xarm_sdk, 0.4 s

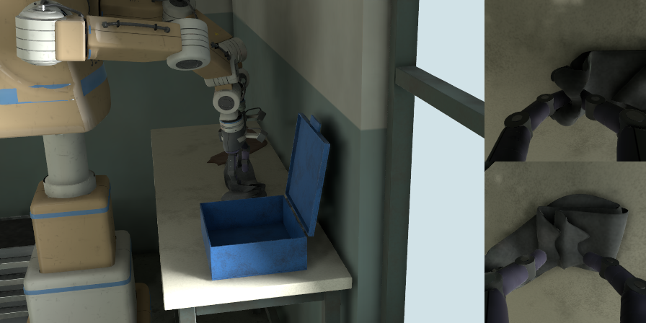R 439 21 67, 14 24 -96, -48 -83 -28, 39, tips 0 -28 146, 0 27 146. L 446 155 56, 0 0 -100, 17 -99 0, 1, tips 0 17 145, 0 -1 145. Base. Camera 223 -1614 700, 13 93 -34, 99 -15 -4
right.set_servo_cartesian([438.8, 21.5, 66.8, -163.8, 0.0, -30.3])
right.set_gripper_position(260)
right.move_thumb(0.0, -28.4, 146.1)
right.move_index(0.0, 26.9, 146.5)
left.set_servo_cartesian([446.2, 155.0, 55.9, -180.0, 0.1, 9.6])
left.set_gripper_position(9)
left.move_thumb(0.0, 16.8, 144.5)
left.move_index(0.0, -1.2, 145.4)
base.move(0.0, 0.0, 0.0)

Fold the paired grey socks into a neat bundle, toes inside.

right.set_servo_cartesian([421.2, -3.8, 102.9, -166.9, 1.6, -43.2])
right.set_gripper_position(295)
right.move_thumb(0.0, -30.6, 146.0)
right.move_index(0.0, 30.1, 146.4)
left.set_servo_cartesian([449.4, 114.3, 81.5, -180.6, -3.5, 0.1])
left.set_gripper_position(0)
left.move_thumb(0.0, -14.2, 126.6)
left.move_index(0.0, 40.8, 106.9)
base.move(0.0, -0.1, 0.0)
